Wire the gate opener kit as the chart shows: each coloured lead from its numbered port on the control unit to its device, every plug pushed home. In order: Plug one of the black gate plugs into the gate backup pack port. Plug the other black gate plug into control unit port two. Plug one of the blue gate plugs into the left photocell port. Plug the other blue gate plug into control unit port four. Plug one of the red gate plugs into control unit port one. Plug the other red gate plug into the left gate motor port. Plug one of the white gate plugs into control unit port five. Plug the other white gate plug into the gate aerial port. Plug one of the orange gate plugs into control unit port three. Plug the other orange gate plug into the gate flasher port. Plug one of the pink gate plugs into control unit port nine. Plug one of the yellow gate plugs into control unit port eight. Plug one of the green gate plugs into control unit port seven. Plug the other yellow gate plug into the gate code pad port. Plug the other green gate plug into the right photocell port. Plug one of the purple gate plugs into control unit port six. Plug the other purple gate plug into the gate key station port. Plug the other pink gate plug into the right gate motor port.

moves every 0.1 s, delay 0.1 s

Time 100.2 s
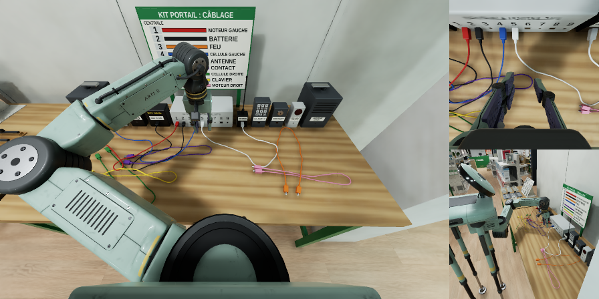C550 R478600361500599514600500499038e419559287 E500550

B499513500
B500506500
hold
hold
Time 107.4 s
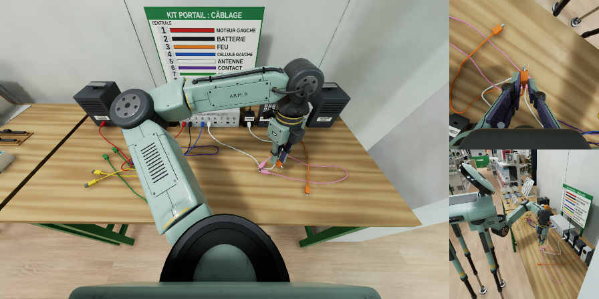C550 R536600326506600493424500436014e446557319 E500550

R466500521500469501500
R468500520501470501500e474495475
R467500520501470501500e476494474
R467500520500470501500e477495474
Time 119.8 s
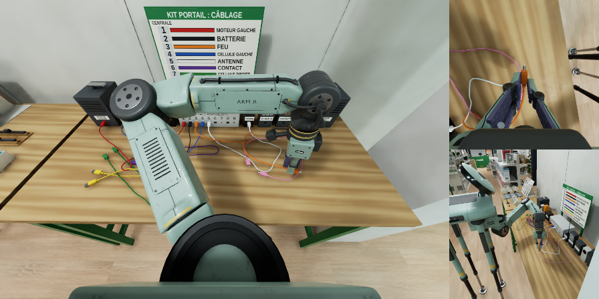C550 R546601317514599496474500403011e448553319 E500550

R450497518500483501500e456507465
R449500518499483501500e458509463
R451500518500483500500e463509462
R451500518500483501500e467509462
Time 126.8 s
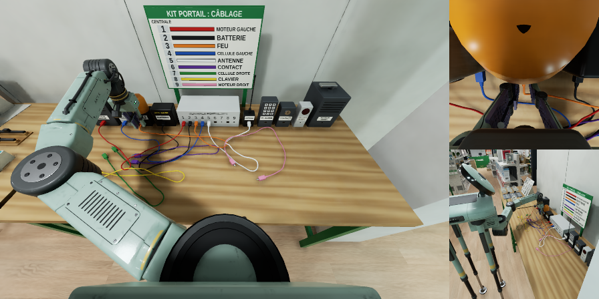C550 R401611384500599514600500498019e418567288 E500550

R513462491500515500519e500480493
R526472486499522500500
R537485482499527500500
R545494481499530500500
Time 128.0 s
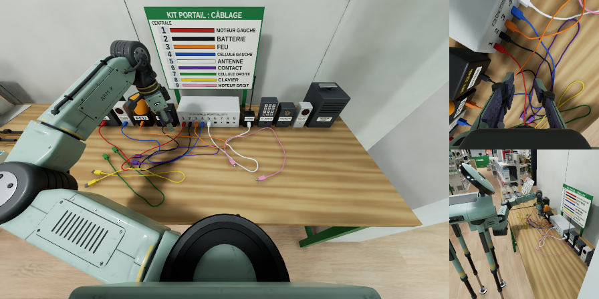C550 R451600362510599505536501407038e414563277 E500550

R546500481499529500500e504491506
R548500481499530499500e504499511
R548501482499530499500e505503515
R546503482499529500500e506505518
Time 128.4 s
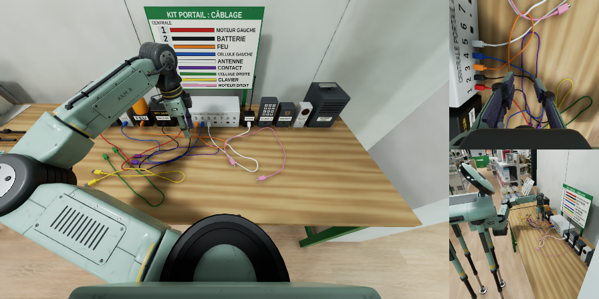C550 R471600353510599499492500400038e416561281 E500550

R545507482500529500500e507506519
R545513482500530500500e508508521
R542518483499529500500e509511523
R540522484499529500500e510514524
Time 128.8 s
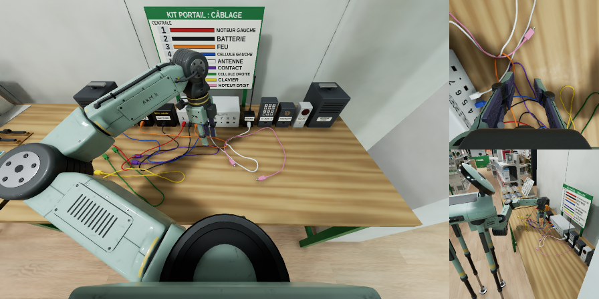C550 R488604346508600496455500411038e419564290 E500550

R535522486500529500500e510514522
R528518488500527500500e509513519
R521512491500524499500e510508516
R515508494500519499500e507504511
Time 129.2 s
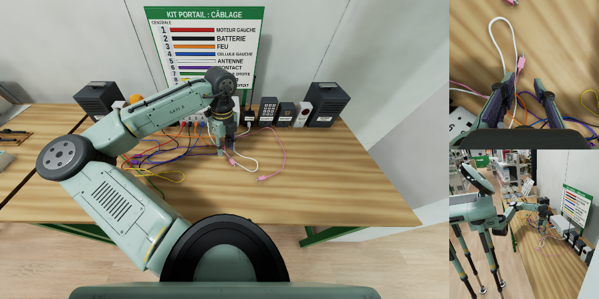C550 R503612340505600492420499440038e424569299 E500550

R509505497500514500500e504497506
R504502498500507500500e501494501
hold
R500500500
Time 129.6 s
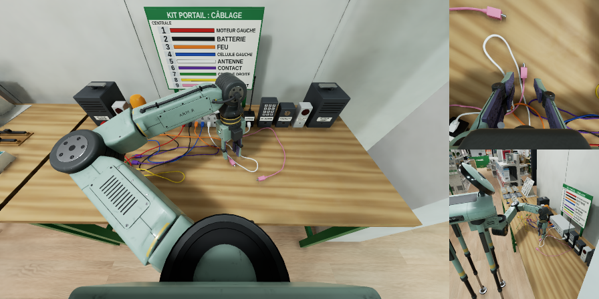C550 R505614339504600492413499451038e425568300 E500550

hold
hold
hold
R498500499503500501474
R496500498504500502500
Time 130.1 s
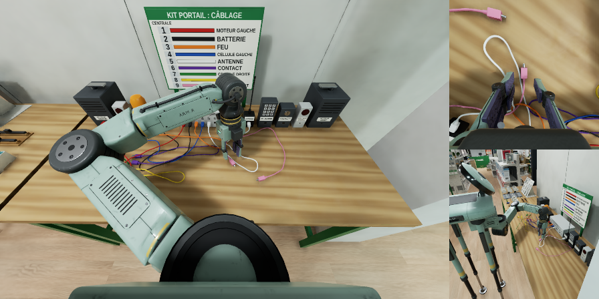C550 R505614339503600493413500451038e425568300 E500550

R494500497503499502500
R495501498
R497507499500500500500
R499514500
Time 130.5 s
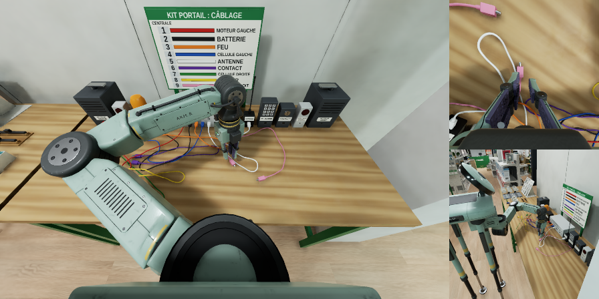C550 R503615338502600496413500450012e423568298 E500550

R500514500
R501510500500500500514
R504505502
R507502504500500500510
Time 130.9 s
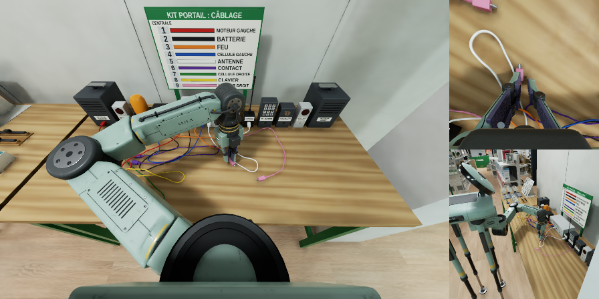C550 R504620338502600496413500450019e423571299 E500550

R506503504
R502505502e502499502
R500505500
R500503500500500500477
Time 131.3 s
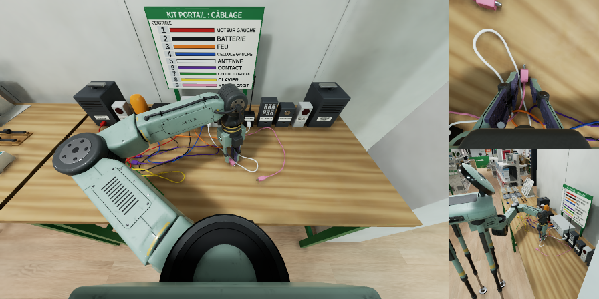C550 R505621339502600496413499450022e425571300 E500550

R500502500
R500502500
hold
hold
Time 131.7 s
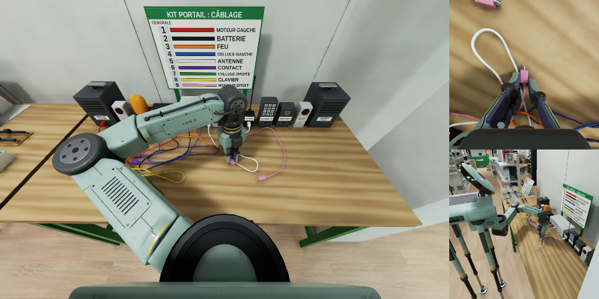C550 R505622339502600496413499450014e425571300 E500550

hold
R500494500
R500487500500499500500
R500483501501493500500
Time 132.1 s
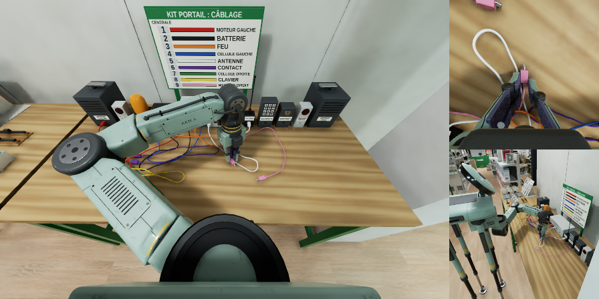C550 R505619339502600496413500450014e425570300 E500550

R500483502500485500500
R500483504500478500500e501484498
R501484507500473500500e502483499
R501486509500471500500e503482499
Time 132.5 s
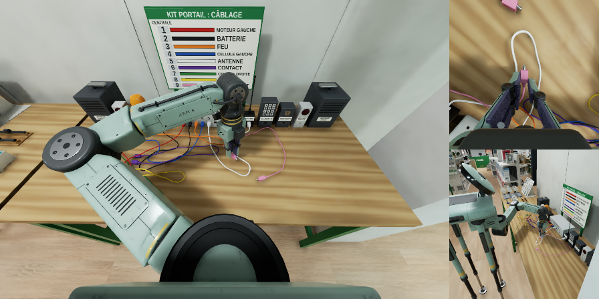C550 R505611342503600497437500423014e425564300 E500550

R502487510500471500500
R502487511500471500500
R502488512500471500500
R502489513500471500500e506483501
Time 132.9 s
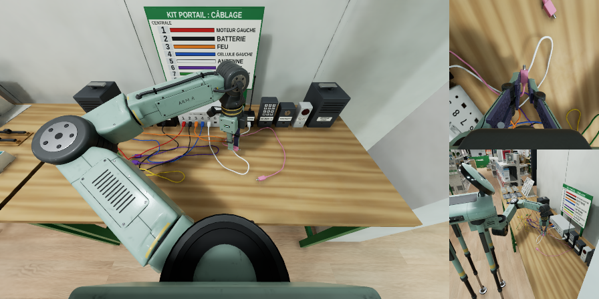C550 R506606347504600498475499403014e427558300 E500550

R503490514500471500500e506482501
R503492514501471500500e507484502
R502495515501470500500e507488503
R502497516501470500500e508488503
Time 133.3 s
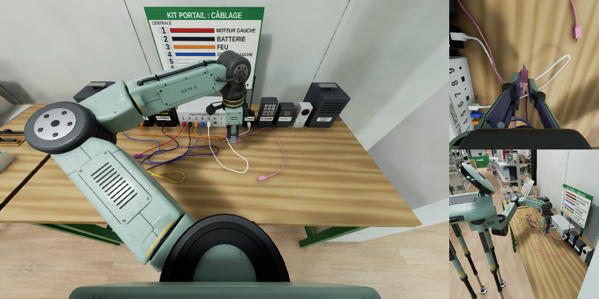C550 R507603353504600501519500402014e430551301 E500550

R503499517500471500500e509488505
R503502516500471500500e507500509
R502505516501471500500e505509511
R502508515501470500500e506505509
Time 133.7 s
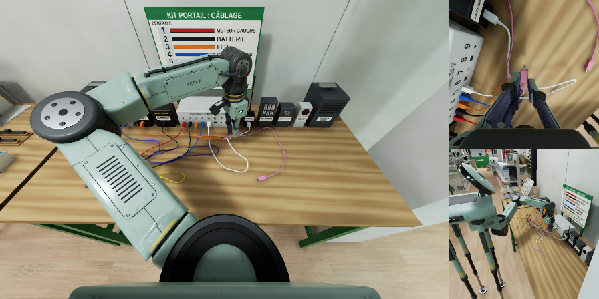C550 R508604359503600502554500416014e433550304 E500550

R503510514500470500500e507498507
R503510514500471500500e507496506
R502510513500471500500e507496506
R502510513501471500500e507498506
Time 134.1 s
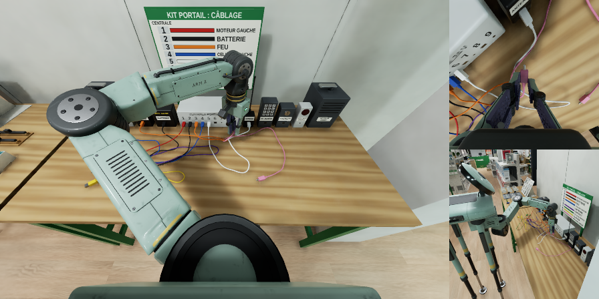C550 R510609366502600503588500452014e437549308 E500550

R502510514501471500500e505511510
R501510514501472500500e505513511
R501510514500475500500e507505509
R501508514500481500500
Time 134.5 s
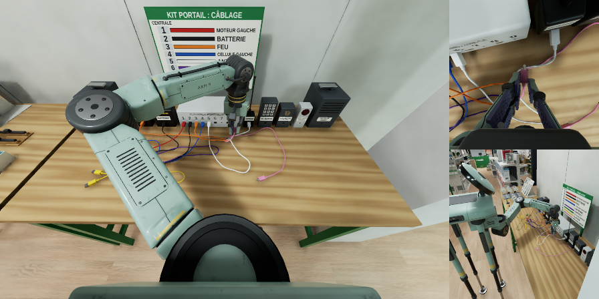C550 R510613372500600504599500489014e439552312 E500550

R501507514500486500500
R500506511501493500500
R500504507
R500502504
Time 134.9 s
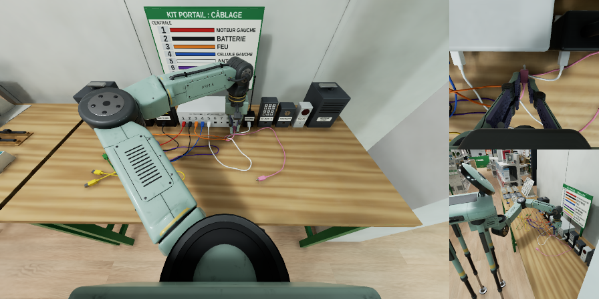C550 R510615376500600504600500499014e442553314 E500550

R500501501500500500500
hold
R500500500
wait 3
R500500505
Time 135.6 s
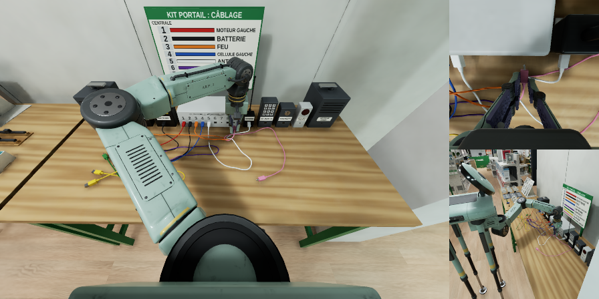C550 R510615376500600504600500499014e442553314 E500550

R500500510
R500501511
R500500510
R500500509
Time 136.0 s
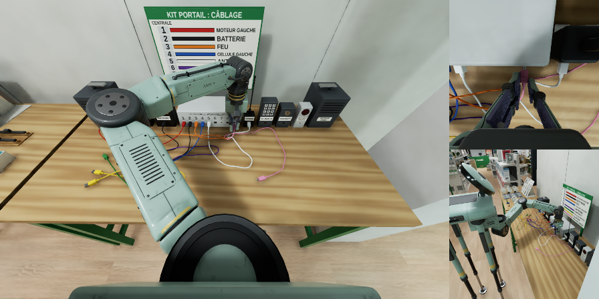C550 R510616380500600504600500499014e444554316 E500550

R500500507
R500500508
R500500510
R500500511
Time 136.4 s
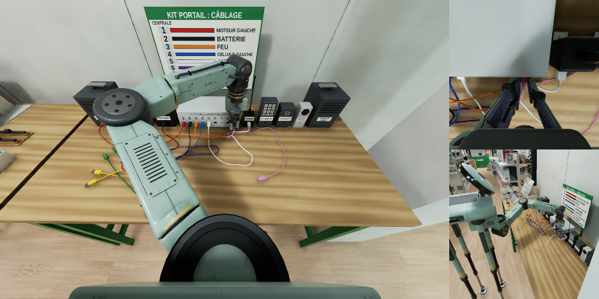C550 R510615383500600503600500498014e446555318 E500550

R500501510
hold
R500501505
R500501503
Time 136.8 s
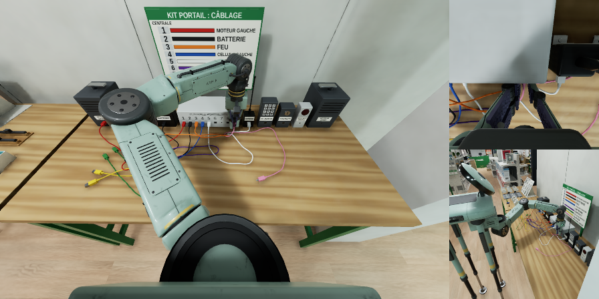C550 R510615384500600503600500499014e446556319 E500550

R500501501
R500500500e498496497
R500500499
hold
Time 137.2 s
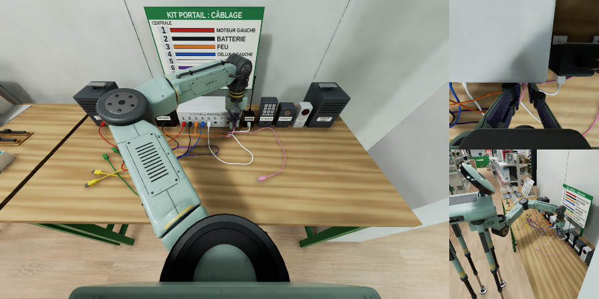C550 R510615383500600504600500499014e446554318 E500550

hold
R500500499500500500510
R500500499500500500505
hold
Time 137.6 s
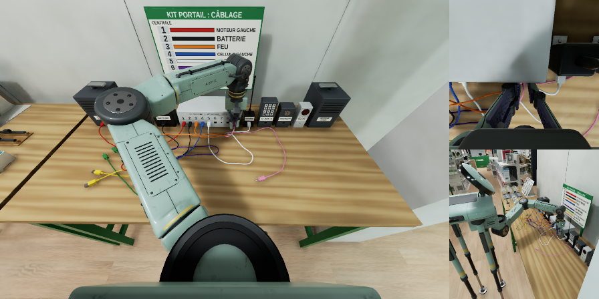C550 R510615383500600505600500499019e445554318 E500550

hold
R500494500
R500484498
R496473495500497500500
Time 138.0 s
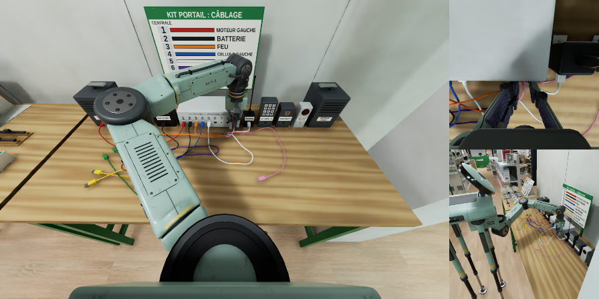C550 R510612383500600505600500499019e445553317 E500550

R489466491500492500500e495480488
R478468485500486500519e486481480
R465481479500482500500e474498475
R456492477500479500500e467507470
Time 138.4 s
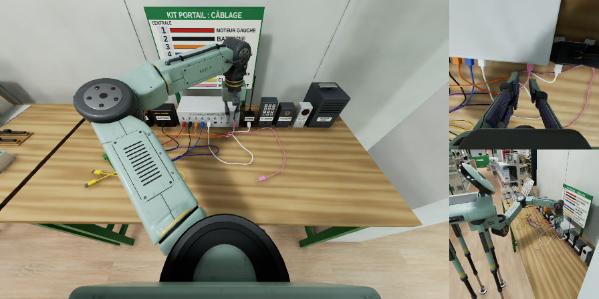C550 R501600377499600505598500517023e439548309 E500550

R452498476500479500500e469503466
R453500475499479500500e472497462
R452501475499478500500e474496460
R453500476500478501500e478497461
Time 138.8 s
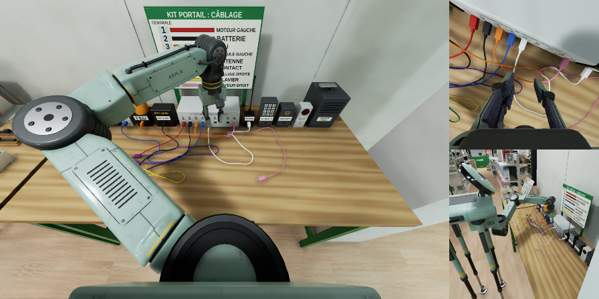C550 R481600366498600505588500548038e426548293 E500550

R452500476500478501500e480497459
R453500476500479500500e483497459
R452500476499479500500
R452500475499478501500
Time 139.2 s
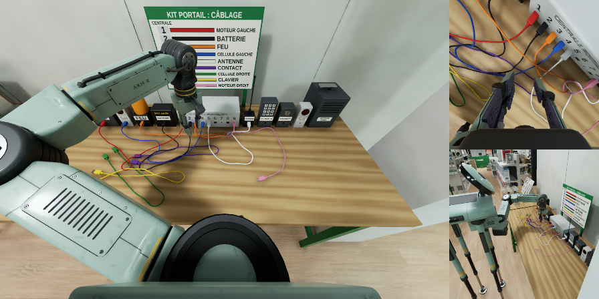C550 R463600357496600505571499570038e418547275 E500550

R452500475500478501500e491498461
R452500475500478501500e493497461
R452500475500478501500e495498463
R453500476500479501500e497499466
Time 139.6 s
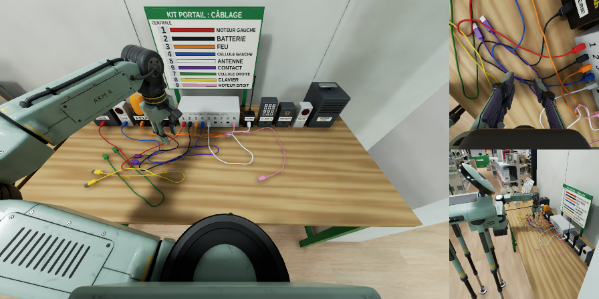C550 R442600347494600503545500590038e414547258 E500550

R452500476500479500500e498500468
R453500476499479500500e500498471
R451500475499478501500
R453502476500479501500
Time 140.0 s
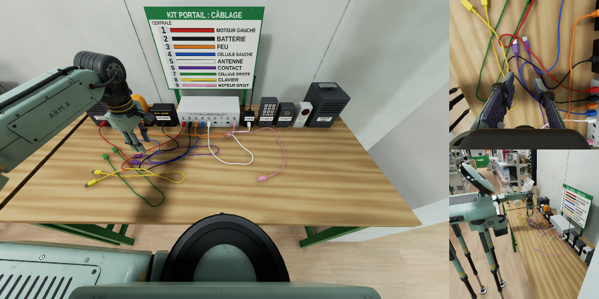C550 R419599335493600500510500599038e414546245 E500550

R452504476500478501500
R454509477500478501500e501502481
R455516477500478501500e501503484
R458521479499479501500
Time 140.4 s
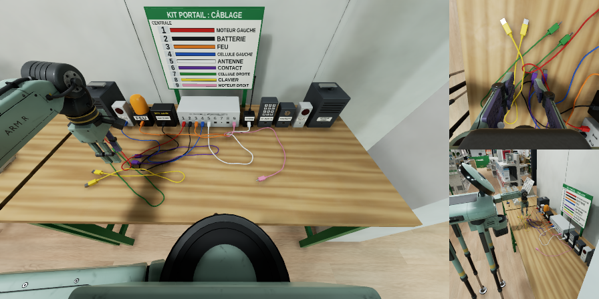C550 R401603326493600499481500598038e414548236 E500550

R463523481499479501500
R470520484500479501500
R476515488500480501500
R483510491500484501500e500500499
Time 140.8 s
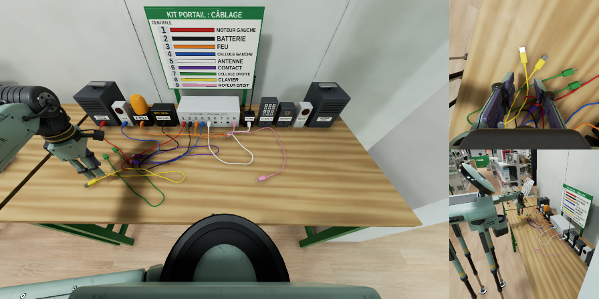C550 R385612318494600496448500586038e413553234 E500550

R489506495500488501500
R494503497500493501500
R498501499500497501500
hold
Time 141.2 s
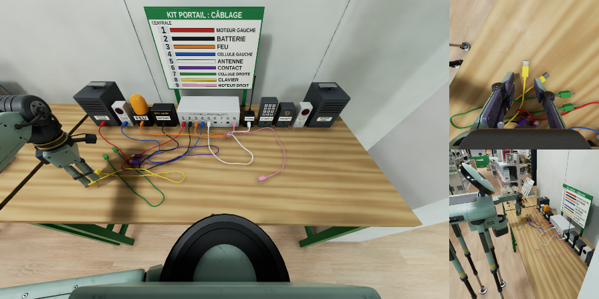C550 R382614316493600495438500579038e413552233 E500550

hold
R500500500
hold
hold
R499508500500502500485
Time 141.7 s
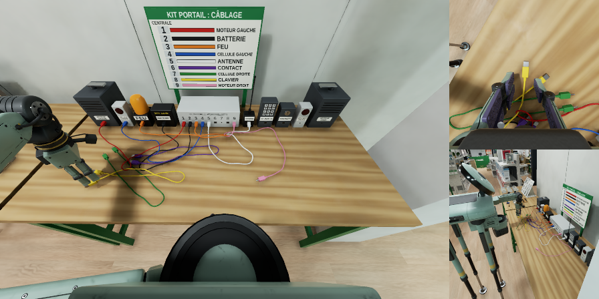C550 R382614316493600495439500579038e413552233 E500550

R499515501500503500500
R499519501500504499500
R499517500500503500500
R499512500500502500500
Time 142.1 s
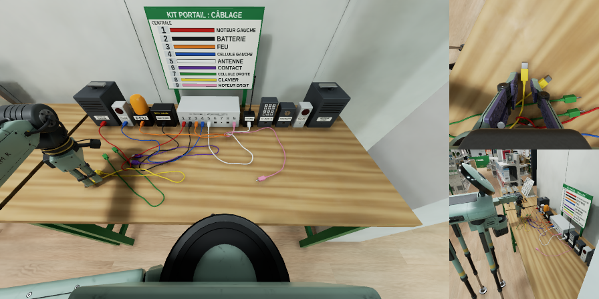C550 R381621317493600495443500582023e412556233 E500550

R500507500500501500477
hold
R500502500
hold
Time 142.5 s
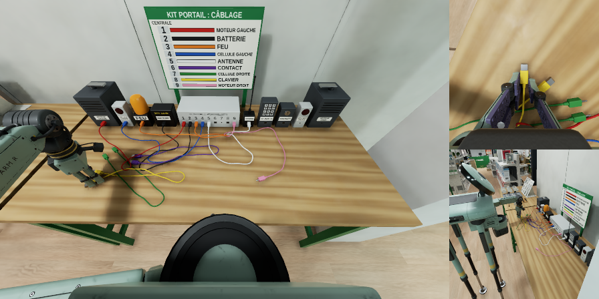C550 R381623317493600495443500582015e412557233 E500550

hold
hold
R500492500
R501482501500501500500e503489500
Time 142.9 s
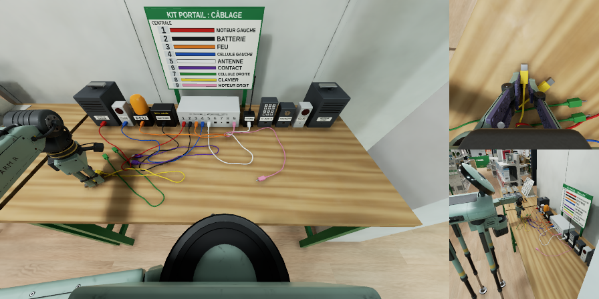C550 R381622317493600495443500582014e412557233 E500550

R507471503500505500500e504484501
R515464506500511500500e505482501
R526464511500517500500e505483503
R535468515500521499500e504485506
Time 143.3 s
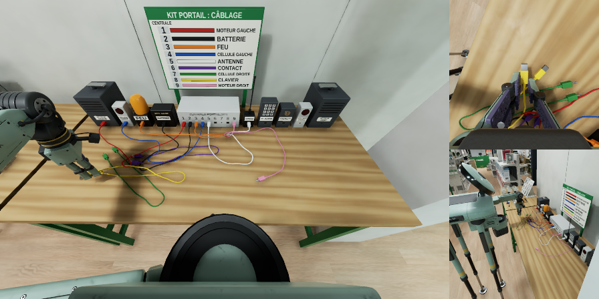C550 R390606320491600497460500592014e414550234 E500550

R542475519499523499500e503488509
R545482520500523500500e501492511
R547491521500523500500e500496513
R549497521500523499500e499498516
